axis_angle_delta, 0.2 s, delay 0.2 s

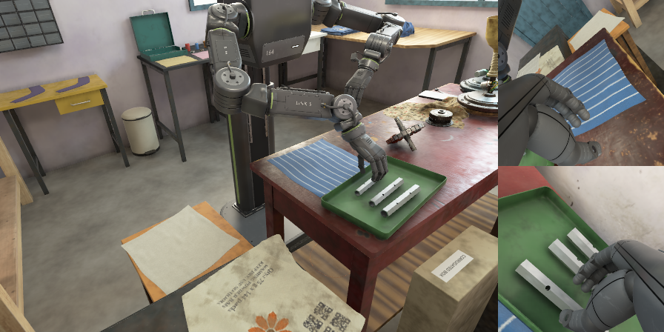R 584 -90 805, -1 5 -100, 98 18 0, 30, tips 13 18 105, 18 61 105, 3 60 105, -10 61 102, -23 63 92. L 360 100 896, 0 0 -100, -9 100 0, 26, tips 12 -20 105, 18 -58 105, 3 -59 105, -10 -59 102, -23 -61 92. Base. Camera 1007 -778 1305, -71 48 -52, 59 80 -7

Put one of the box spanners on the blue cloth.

right position: 0.0 -0.1 -0.7; gripper: 3.0; thumb: 0.0 0.0 0.0; index: 0.0 -0.1 -0.1; ring: 0.0 0.0 0.0; little: 0.0 -0.1 0.0
left rotation: -0.84 0.54 -0.03 0.1; gripper: 2.6; thumb: 0.0 0.0 0.0; index: 0.0 0.0 0.0; middle: 0.0 -0.1 0.0; ring: 0.0 -0.1 0.0; little: 0.0 0.0 0.0
base: 0.0 0.0 0.0
